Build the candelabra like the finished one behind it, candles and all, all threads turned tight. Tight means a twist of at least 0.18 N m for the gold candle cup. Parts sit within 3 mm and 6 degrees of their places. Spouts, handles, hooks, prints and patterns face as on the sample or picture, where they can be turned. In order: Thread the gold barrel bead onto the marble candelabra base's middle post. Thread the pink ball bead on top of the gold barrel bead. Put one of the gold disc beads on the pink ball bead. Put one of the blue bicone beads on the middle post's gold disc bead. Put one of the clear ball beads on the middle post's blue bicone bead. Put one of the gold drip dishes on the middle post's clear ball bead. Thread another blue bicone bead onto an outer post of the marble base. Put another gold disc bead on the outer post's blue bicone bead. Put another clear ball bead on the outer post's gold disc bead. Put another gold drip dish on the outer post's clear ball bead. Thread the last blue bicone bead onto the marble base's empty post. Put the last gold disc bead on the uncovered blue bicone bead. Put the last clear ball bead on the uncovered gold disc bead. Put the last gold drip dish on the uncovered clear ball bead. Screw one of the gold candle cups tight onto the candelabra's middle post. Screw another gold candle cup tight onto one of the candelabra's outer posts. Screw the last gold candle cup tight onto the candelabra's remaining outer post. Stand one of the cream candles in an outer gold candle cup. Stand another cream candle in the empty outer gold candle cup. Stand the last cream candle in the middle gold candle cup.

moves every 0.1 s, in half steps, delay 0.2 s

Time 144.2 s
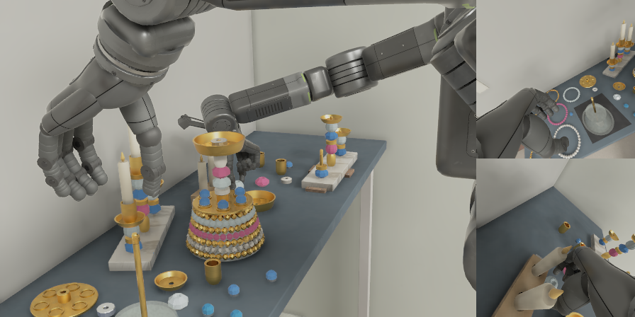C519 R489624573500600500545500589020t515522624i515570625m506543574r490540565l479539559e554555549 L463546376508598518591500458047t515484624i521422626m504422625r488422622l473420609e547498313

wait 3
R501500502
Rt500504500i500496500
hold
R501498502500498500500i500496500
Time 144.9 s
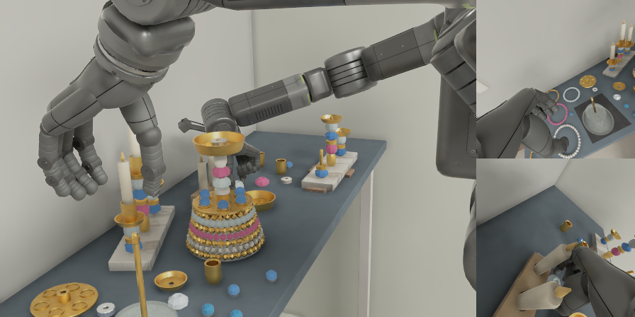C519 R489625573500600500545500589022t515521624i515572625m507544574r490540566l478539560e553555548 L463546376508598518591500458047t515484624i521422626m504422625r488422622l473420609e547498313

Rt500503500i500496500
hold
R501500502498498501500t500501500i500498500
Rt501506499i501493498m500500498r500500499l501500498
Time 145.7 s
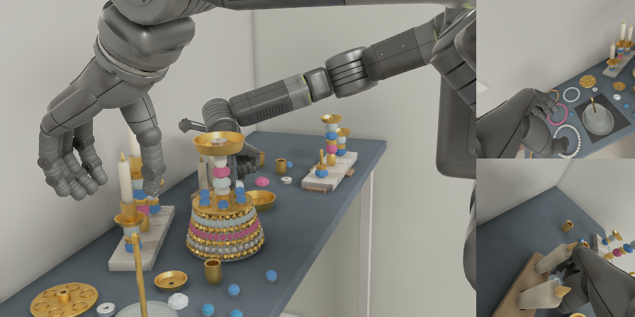C519 R489625573500600500543500590015t515525624i516566625m507544573r490540565l479539559e554555549 L463546376508598518591500458047t515484624i521422626m504422625r488422622l473420609e547498313

Rm500500497r500500497
R503498500i502487496m500500497r500500497l500500498
R506498501m500500497r500500497l500500498
R505500504
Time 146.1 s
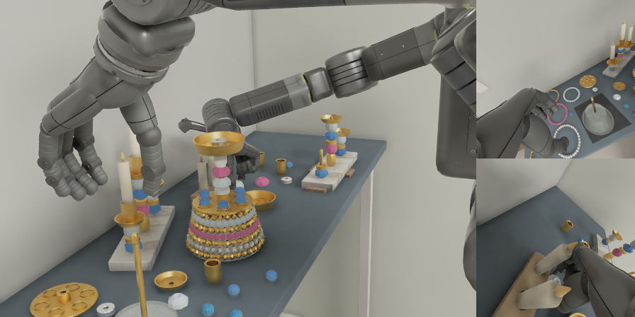C519 R489625573500600500543500590014t515526624i515566625m507544569r490540561l479540555e554555549 L463546376508598518591500458047t515484624i521422626m504422625r488422622l473420609e547498313

Rt501514496m500500497r500501498l500501498
hold
hold
R507482502500498500500m500501498r500501499l500501499
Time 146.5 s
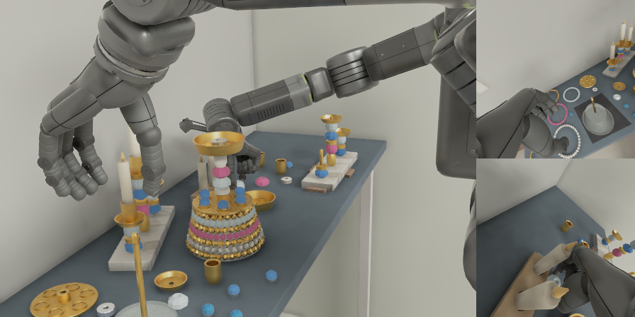C519 R489625573500600500543500590014t515526624i515566625m507544565r490540558l479540553e554555549 L463546376508598518591500458047t515484624i521422626m504422625r488422622l473420609e547498313

R518466504
R544450511501492502500
R569446515500486500500t500514497r499501499l500501499
R591446516500482500500
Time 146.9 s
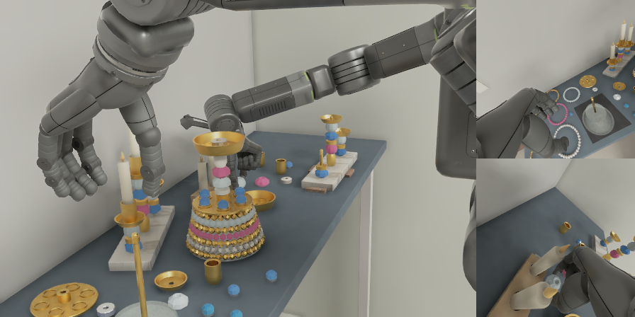C519 R491622573500600500542500591014t515526624i515566625m507545563r490541557l478541552e557553551 L463546376508598518591500458047t515484624i521422626m504422625r488422622l473420609e547498313

R600450511500478500500e607462564
R603454509499474498500e613460554
R602454507499470498500
R602456507499468498500
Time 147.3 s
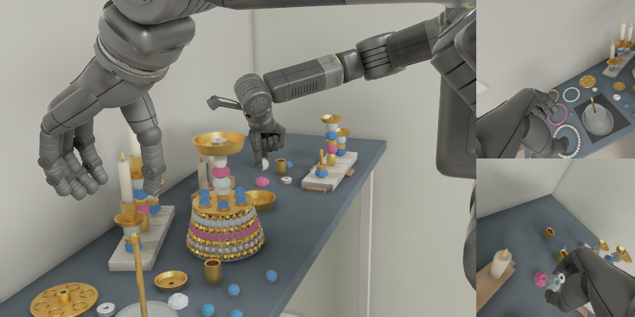C519 R507611576499600501531500595015t515526624i515566625m507545562r490542556l478542551e576548565 L464546376508598518591500458047t515484624i521422626m504422625r488422622l473420609e546498313

R602456507499468498500
R599462507499472498500
R592474505500478500500
R574492501500486500500
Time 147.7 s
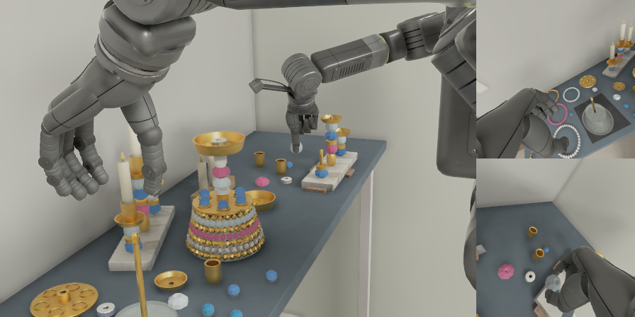C519 R529602577500600501509500600015t515526624i515566625m507545562r490542556l478542551e601539572 L464546376508598518591500458047t515484624i521422626m504422625r488422622l473420609e546498313

R552508498499492498500
R524510499499496498500
hold
hold
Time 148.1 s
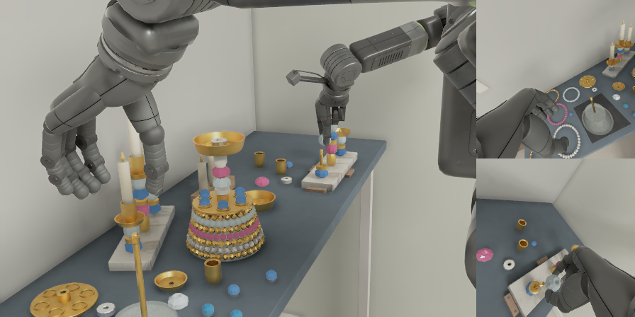C519 R545600577500600501497499600015t515526624i515566625m507545562r490542556l478542551e620533572 L464546376508598518591500458047t515484624i521422626m504422625r488422622l473420609e546498313

hold
hold
hold
R498500501
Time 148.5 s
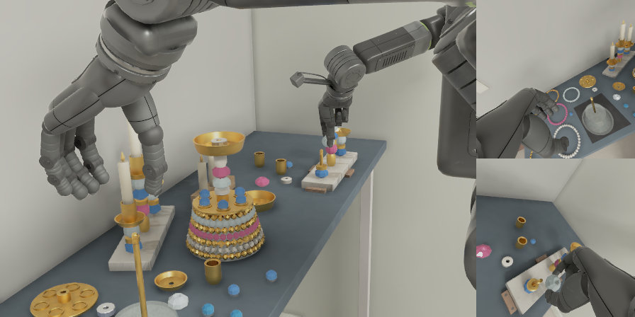C519 R546600577500600500497500600015t515526624i515566625m507545562r490542556l478542551e621533572 L464546376508598518591500458047t515484624i521422626m504422625r488422622l473420609e547498313

R497500502
hold
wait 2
R483500501
R470502500
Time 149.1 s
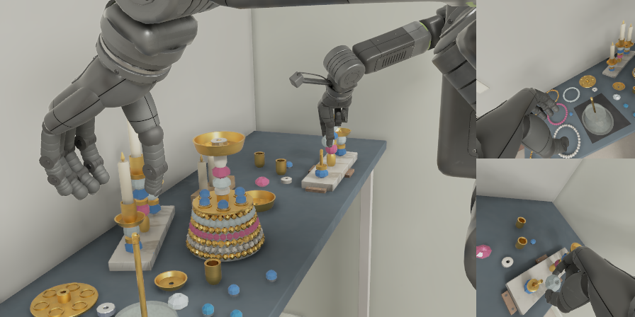C519 R545600577500600500497500600015t515526624i515566625m507545562r490542556l478542551e620533572 L464546376508598518591500458047t515484624i521422626m504422625r488422622l473420609e547498313

R474508500
R488512501
R497512500
R500510500
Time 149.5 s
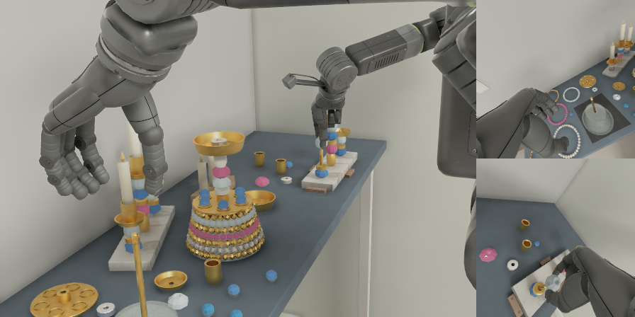C519 R541601577500600500497500600015t515526624i515566625m507545562r490542556l478542551e617534572 L464546376508598518591500458047t515484624i521422626m504422625r488422622l473420609e547498313

R500506500
hold
hold
R498518501
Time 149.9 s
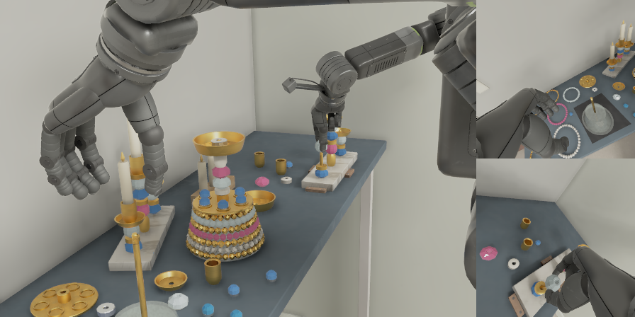C519 R541603577500600500497500600015t515526624i515566625m507545562r490542556l478542551e616535572 L464546376508598518591500458047t515484624i521422626m504422625r488422622l473420609e547498313

R498536501t502514496r500501500
R500544500
R498538501e493506501
R498524501
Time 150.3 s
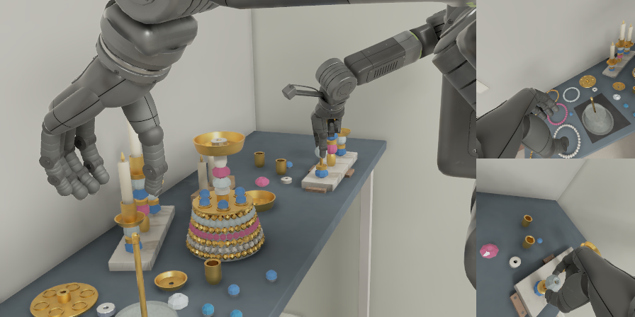C519 R541608577500600500497500600014t515526624i515566625m507545562r490542556l478542551e615537572 L464546376508598518591500458047t515484624i521422626m504422625r488422622l473420609e547498313

hold
hold
R500500500
hold
hold
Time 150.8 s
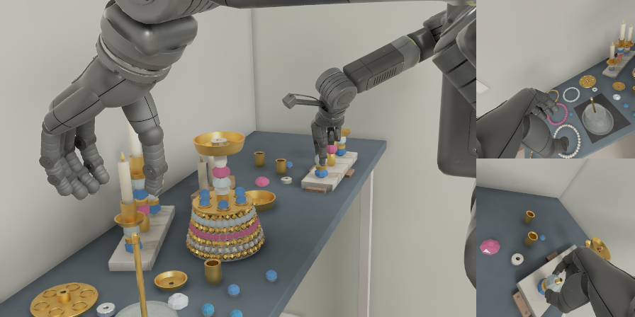C519 R541612577500600500497500600014t515526624i515566625m507545562r490543556l478542551e614538572 L464546376508598518591500458047t515484624i521422626m504422625r488422622l473420609e546498313

R498500501498498501500t501507499i501493499
Rt499500500i500499500
R498500501500498500500t500499500i500501500
R500496500t500499500i500501500
R501478502t500498500i500502500
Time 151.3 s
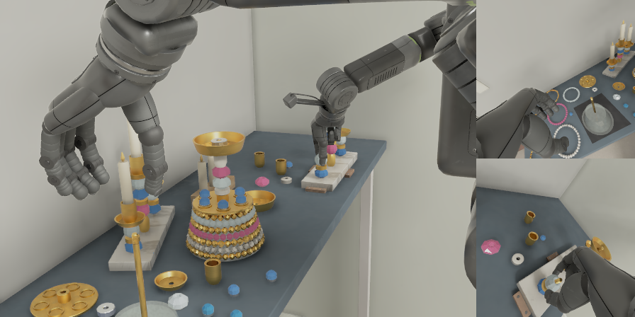C519 R541612577499600500496500600016t515525624i515567626m507545562r490543556l478542551e614537572 L464546376508598518591500458047t515484624i521422626m504422625r488422622l473420609e546498313

R500458503500502500500t500497500i500503500
R494450495500500500500t500492500i500509500m500499504r500499502l500498503
R485450484500494500500t500487500i500514500m500499506r500498506l500499503
R467446465499486498500t500483500i500517500m499500507r500499505l501498506
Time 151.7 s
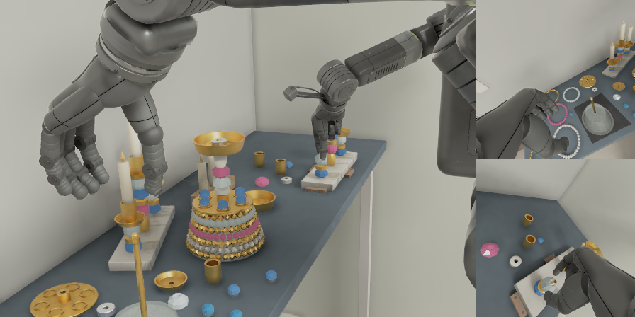C519 R541607577500600500496500600020t515522624i515571626m507545562r490543556l478542551e615536572 L464546376508598518591500458047t515484624i521422626m504422625r488422622l473420609e546498313

R450440442500480500500t500482500i500517500m499500506l501500504
R439440428500478500500t500485500i500514500m500500505r500500502l500500503
R438444427500476500500m500500504r500500502l500500502e434498503
R436446423500474500500r500500502
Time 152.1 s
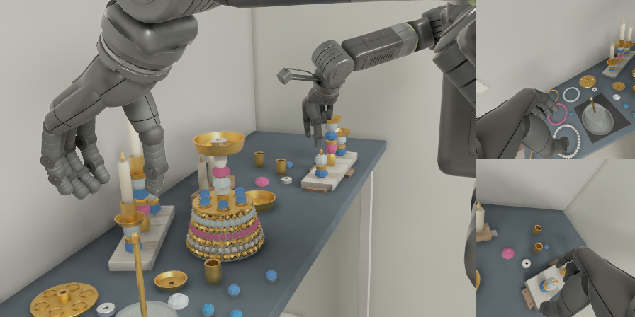C519 R534595568499600500485500599051t515502624i515592626m506544571r490541562l478540557e612535573 L464546376508598518591500458047t515484624i521422626m504422625r488422622l473420609e546498313

R437448422500474500500r500500502
R439450421499474498500r500500502l501500501
R440450420499472498500
R439452418500472500500r500499501l500499501
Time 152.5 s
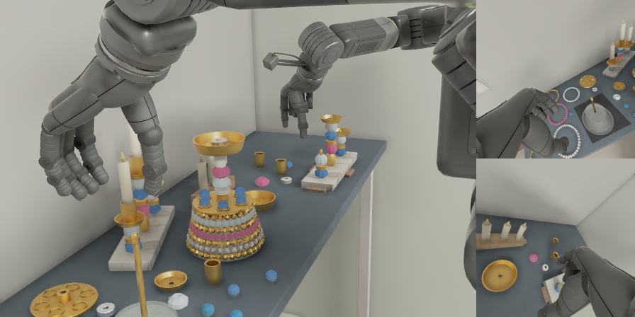C519 R521584552500600500468500595060t515496624i515597626m506544574r490541564l478540558e597535573 L464546376508598518591500458047t515484624i521422626m504422625r488422622l473420609e546498313

R438454417498470501500r500499501l500499501e414486478
R439458418498470501500e416476474
R438460417500470500500e417464471
R435462416500472500500e417466465
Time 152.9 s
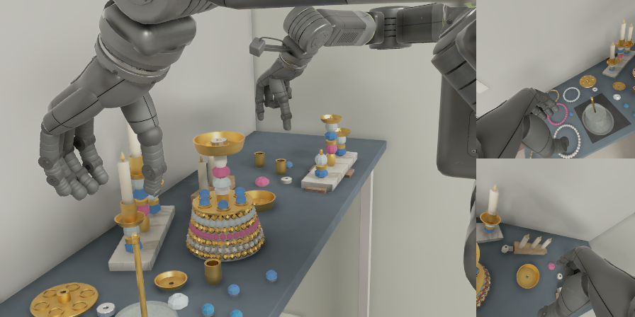C519 R508574535500600500449500586060t515496624i515597626m506544574r490540566l478539560e579534569 L464546376508598518591500458047t515484624i521422626m504422625r488422622l473420609e547498313

R432464419498474501500e420472458
R429470421498478501500e418482450
R424476422500480500500e419486444
R425486419500482500500e421492437
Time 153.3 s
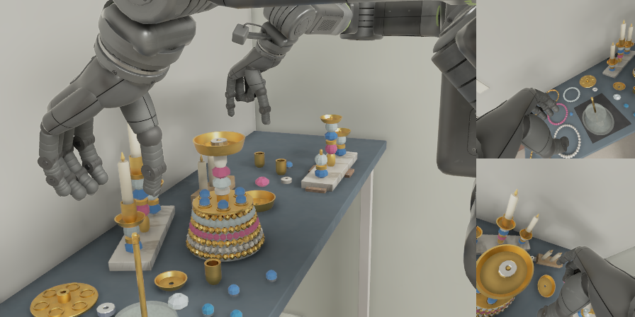C519 R495567517500600500433500574060t515496624i515597626m506544574r490540566l478539560e562528562 L463546376508598518591500458047t515484624i521422626m504422625r488422622l473420609e547497313

R428496420498484501500e431494437
R432514416498486501500e435504432
R438526414500488503500e441510430
R447542415500488503500
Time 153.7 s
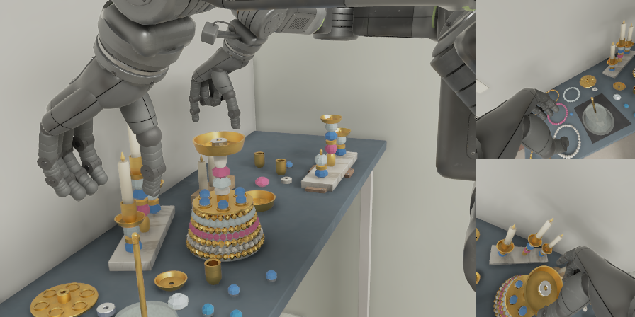C519 R479565500501600500424500565060t515496624i515597626m506544574r490540566l478539560e546526549 L463546376508598518591500458047t515484624i521422626m504422625r488422622l473420609e547498313

R454556417500490500500
R461570424500490500500
R467582432500492503500
R474590444500492503500
